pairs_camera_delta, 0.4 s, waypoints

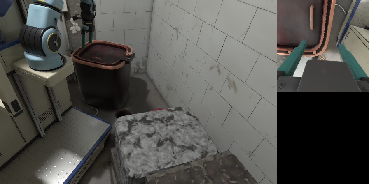R -336 -316 1198, -21 72 67, -30 60 -74, 80. Camera 702, 6 -77 -63

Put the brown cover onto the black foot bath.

done
